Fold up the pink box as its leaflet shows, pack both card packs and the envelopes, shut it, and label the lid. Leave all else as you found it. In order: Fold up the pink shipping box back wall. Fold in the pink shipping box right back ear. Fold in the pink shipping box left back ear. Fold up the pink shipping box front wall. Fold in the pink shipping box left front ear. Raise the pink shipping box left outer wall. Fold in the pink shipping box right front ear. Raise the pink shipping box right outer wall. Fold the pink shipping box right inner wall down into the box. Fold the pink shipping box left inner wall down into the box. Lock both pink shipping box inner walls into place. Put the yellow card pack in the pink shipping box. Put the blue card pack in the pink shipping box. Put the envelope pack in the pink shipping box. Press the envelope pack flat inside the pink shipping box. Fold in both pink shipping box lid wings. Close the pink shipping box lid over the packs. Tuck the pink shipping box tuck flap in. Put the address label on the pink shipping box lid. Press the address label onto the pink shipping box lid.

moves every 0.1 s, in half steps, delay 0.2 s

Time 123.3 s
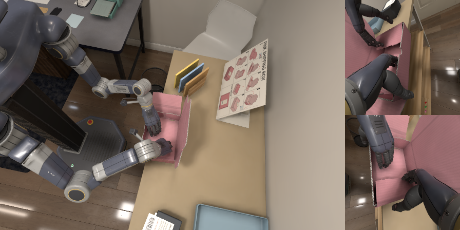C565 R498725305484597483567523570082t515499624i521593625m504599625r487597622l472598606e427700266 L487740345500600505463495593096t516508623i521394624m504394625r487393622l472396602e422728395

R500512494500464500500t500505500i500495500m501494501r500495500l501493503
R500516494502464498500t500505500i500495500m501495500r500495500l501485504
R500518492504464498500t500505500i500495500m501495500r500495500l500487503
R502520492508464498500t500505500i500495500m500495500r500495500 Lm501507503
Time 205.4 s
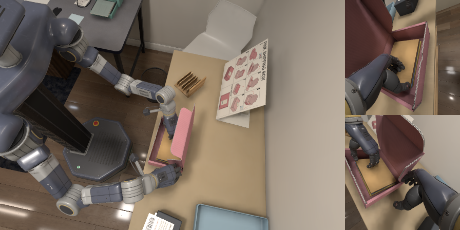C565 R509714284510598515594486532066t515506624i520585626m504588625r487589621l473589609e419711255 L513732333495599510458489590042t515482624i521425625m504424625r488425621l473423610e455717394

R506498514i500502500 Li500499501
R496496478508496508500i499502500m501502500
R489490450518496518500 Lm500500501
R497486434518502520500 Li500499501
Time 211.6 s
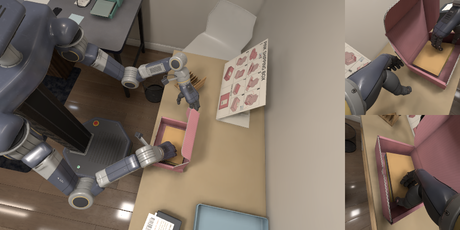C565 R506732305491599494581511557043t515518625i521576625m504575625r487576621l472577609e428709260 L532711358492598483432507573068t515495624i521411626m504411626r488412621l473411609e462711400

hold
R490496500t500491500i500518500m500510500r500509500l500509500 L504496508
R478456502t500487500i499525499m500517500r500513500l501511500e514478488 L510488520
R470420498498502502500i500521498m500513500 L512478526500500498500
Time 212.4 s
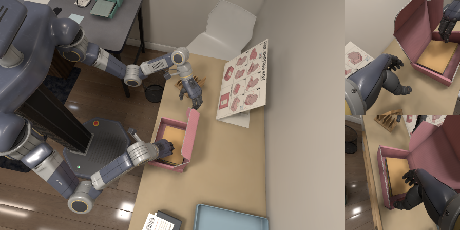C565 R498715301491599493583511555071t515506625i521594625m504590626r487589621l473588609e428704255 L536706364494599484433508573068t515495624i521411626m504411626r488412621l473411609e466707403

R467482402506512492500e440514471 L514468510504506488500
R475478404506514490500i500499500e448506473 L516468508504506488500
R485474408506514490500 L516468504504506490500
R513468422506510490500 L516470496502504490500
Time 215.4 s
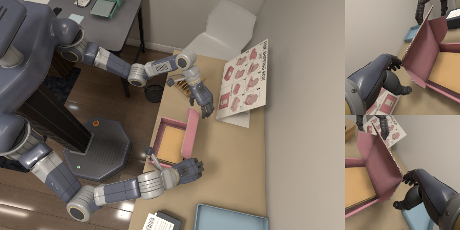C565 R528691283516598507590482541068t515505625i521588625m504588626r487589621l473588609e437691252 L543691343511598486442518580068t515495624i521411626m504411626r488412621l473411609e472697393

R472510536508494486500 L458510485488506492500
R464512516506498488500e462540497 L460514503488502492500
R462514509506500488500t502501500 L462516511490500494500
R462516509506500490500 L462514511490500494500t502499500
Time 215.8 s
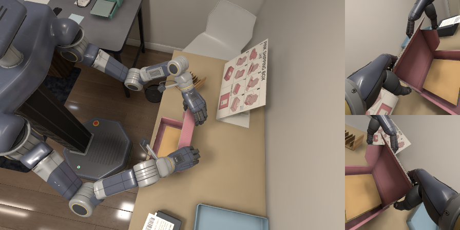C565 R524693293524596512586473544069t514505624i521588625m504588626r487589621l473588609e431699254 L535693337515596478447527581069t514495624i521411626m504411626r488412621l473411609e466706393

R462516511506500490500 L464514512490500494500i500501500
R462514511506500490500t502501500 L464514512490500494500
R468518508506500488500 L468518510490500494500
R472522506506500488500 L474524510488502492500
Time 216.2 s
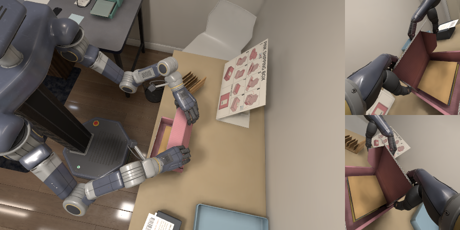C565 R516697294532593516583464543068t514505624i521588625m504588626r487589621l473588609e422709255 L528696339520593470448536578069t514495624i521411625m504411626r488412621l473411609e457715395

R476524504506500488500t502500500 L476526510488500492500i500502500
R476526502506500490500 L478526510490500494500t502499501
R476524504504500492500t502500500 L478524508492500496500
R478524504504500494500 L478524508494500496500i500502500
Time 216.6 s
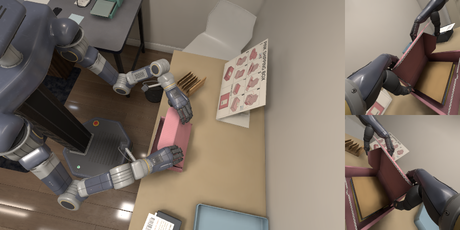C565 R511701296541589520579455541068t515505624i521589625m504588626r487589621l473588609e412719261 L522701341525589462451545574068t515495624i521411625m504411626r488412621l473411609e447723397

R478524504 L480524508t501500500r500502500l499501500
R478522502 L480524510498500500500t500494499i500504500m500502499r500505500l499504500
R478518502498502504500t501501500i501499500 L480520510504498504500t500487499i500508500m500504499l499503500
R478514502494504512500 L480514510512496508500t500483499i500511500m500505500l500500499
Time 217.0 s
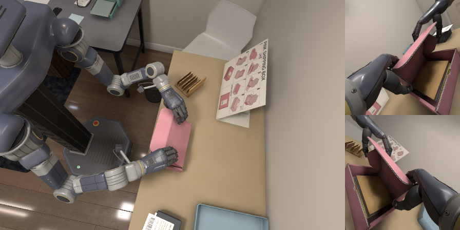C565 R506706296544587523577451539069t516505624i521589625m504588626r487589621l473588609e405724266 L518706342527587459452549573068t515494625i521411625m504412626r488413621l473413610e439727398

R480512502492504516500 L480512510516496510500t501493500i500507500m500502500l499497498
R480510502492504516500i500499500 L482510508514496510500t501497500i500509500m500505500r500506500l499503498
R486506502494502510500t499500500 L488506506508498506500t501500500m500505500r500508500l499504498
Lt501501500
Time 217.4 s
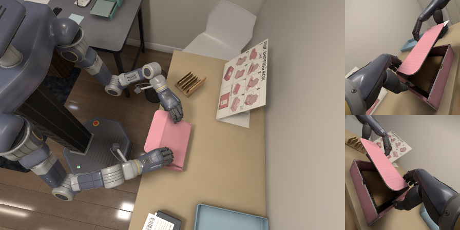C565 R502710296537591518582459539068t516506624i522588625m504588626r487589621l473588609e405724266 L514710345523591467448540575052t514482624i521414625m504416625r488417621l473418611e438727398

L496500502t501501500i500505500
Lt501502500
Lm500499500
R506496498500498500500 L498500502i500503500
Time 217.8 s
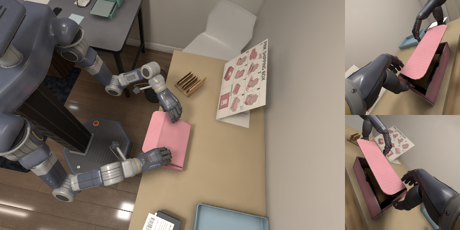C565 R501711296534593516584462540067t515506624i522588625m504588626r487589621l473588609e405724266 L513710345522593469447538576050t514484624i521417625m504421625r488424622l473422609e438727398

R542492487498490502500 L496504510500504500500i500501500m500500501
R578488477496480506500 L492506516498506498500t499500500i500499500m500499500r500499500l500499500
R592502473494474510500 L484498516502504502500t499502500i500499500m500498500r500497500l500498500
R590522475492472510500 L472486512508498506500t499503500i500498500m500497499r500496500l500496500
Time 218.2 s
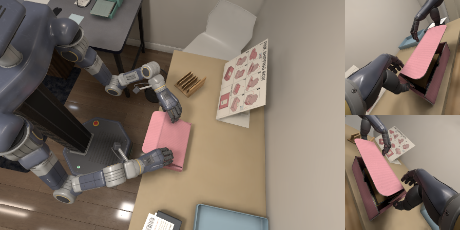C565 R507710294532593517582464545067t515506624i521588625m504588626r487589621l473588609e414717260 L513711346522592468448538577052t515485624i521416626m504420625r488424622l473422609e437727399

R582540477490472512500 L464478504512488508500t500505500i500498500m500496500r500495500l500495500
R570554477488474512500 L462478499514480510500t500513500i500490500m500489500r500484500l500488499
R544574485490482510500e544466507 L462482493510474506500t501520500i501482499m500481501r500479500l500483496
R518588496492492508500e516494512 L464488486504470504500t501521499i501484498m500480500r500480500l500484494
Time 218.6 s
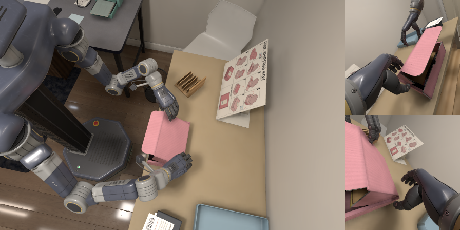C565 R526716289519597516574475563067t515506624i521588625m504588626r487589621l473588609e431703256 L507708348519595475442531576061t514489624i520410625m504416625r488419622l473417609e439727398

R498562500494498504500 L466496474502468504500i501490497l500488494
R488528502 L472502464504466504500i501495497r500493500
R486510502 L479512454506466506500i500498499
R488508504 L485522446506468508500i500502500
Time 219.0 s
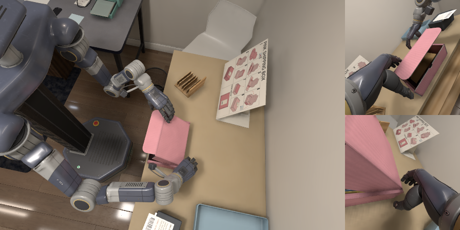C565 R529731287512598512571483569067t515506624i521588625m504588626r487589621l473588609e432703258 L500707345520597483425526561096t515512623i521391623m504394625r488396622l472397603e436728395

R492504502 L487528444504468506500i500504502
L485530446500470502500i500505502
L479530450498472494500i500504502m501502501
R498498502 L477530454496474488500i500504502
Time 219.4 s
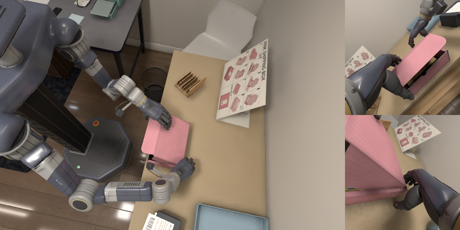C565 R528732288513598512571482568067t515506624i521588625m504588626r487589621l473588609e430705258 L497711333519598491411521541096t515512623i521391622m503392625r488393622l472396602e436727389

L479528458496480486500
L484526466496490488500i500504501m501503501
L492518480498496494500
hold
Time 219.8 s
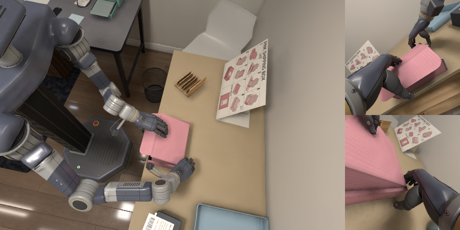C565 R527732288513598512571482568067t515506624i521588625m504588626r487589621l473588609e430705258 L493717323529595493408530524096t515512623i521394624m504392625r488393622l472396602e431729388

Li501502500
L498500502500502500500i501503501m500502500
Li501504502
Li500505502
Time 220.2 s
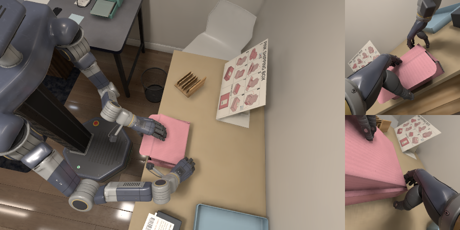C565 R528732288513598512571483568067t515506624i521588625m504588626r487589621l473588609e430705258 L493719322531595492408532523096t515512623i521396624m504394626r488393622l472396602e431729388

Li500506502m500501500
Li500506501
Lm500499500
hold
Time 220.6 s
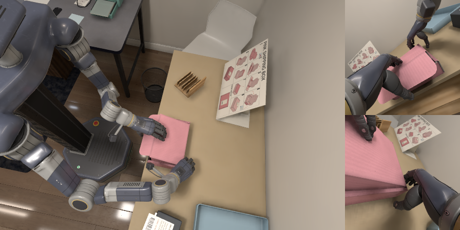C565 R528732288513598512571482568067t515506624i521588625m504588626r487589621l473588609e430705258 L493719322531595492408532523096t515512623i521398625m504395626r488393622l472396602e430729388

hold
Li500505501
Li500506502
Li500507502
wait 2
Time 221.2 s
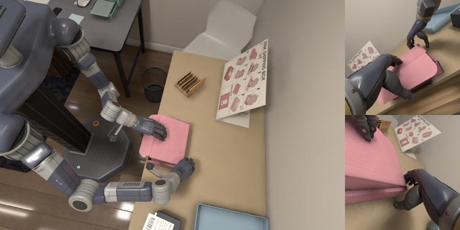C565 R528732288513598512571482568067t515506624i521588625m504588626r487589621l473588609e430705258 L493719322531595492408532523096t515512623i521400626m504394626r488393622l472396602e430729388

hold
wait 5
Li500504501
hold
hold
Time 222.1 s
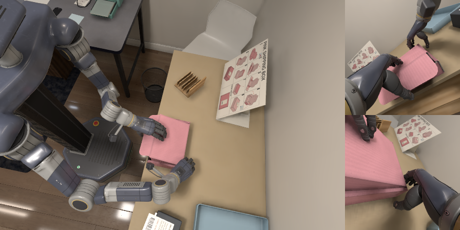C565 R528732288513598512571482568067t515506624i521588625m504588626r487589621l473588609e430705258 L493719322531595492408532523096t515512623i521401626m504394626r488393622l472396602e430729388

hold
Li500503500
hold
hold
Li500504501
Li500505501
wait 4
Li499505501
hold
hold
Li500505501
Li500505501
Li500505501
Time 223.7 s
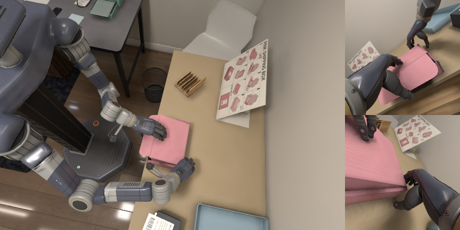C565 R528732288513598512571482568067t515506624i521588625m504588626r487589621l473588609e430705258 L493719322531595492408532523096t515512623i520404626m504394626r488393622l472396602e430729388

Li500505501
Li500506501
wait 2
Li500505501
hold
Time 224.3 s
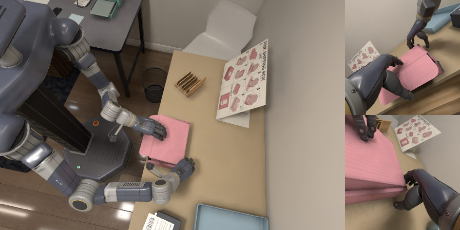C565 R528732288513598512571482568067t515506624i521588625m504588626r487589621l473588609e430705258 L493719322531595492408532523096t515512623i521405627m504394626r488393622l472396602e430729388

hold
Li500503501
hold
Li500502500
Li500501500
Li500500499
hold
L500500502500498500500t500490502i500499501m500504500r500505500l500503502
L502500500498496498500i500496500m500511500r500512500l500509505
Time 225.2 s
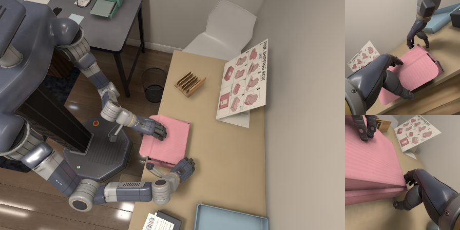C565 R528732288513598512571482568067t515506624i521588625m504588626r487589621l473588609e430705258 L493719322531595492408532523096t515512623i521404626m504394626r488393622l472396602e430729388

L504500498498494494500t500491501i500496499m500511500
L510500498498496488500t500492502i500504500m500498500r500504500l500503502
L512496500496498482500i500504500m500495500
L514494500496500480500t501489501i500505500m500499500r500501500l500501500
